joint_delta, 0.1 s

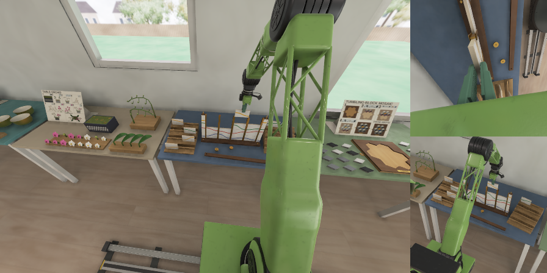R joints -2 36 99 0 46 -88, 860 28 1038, -1 0 -100, -100 0 1, 10. Torso joints 663. Base. Camera 21 204 1588, 71 8 -70, 11 -99 0

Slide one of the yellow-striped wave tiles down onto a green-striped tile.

R500510506500486501497 B500500500
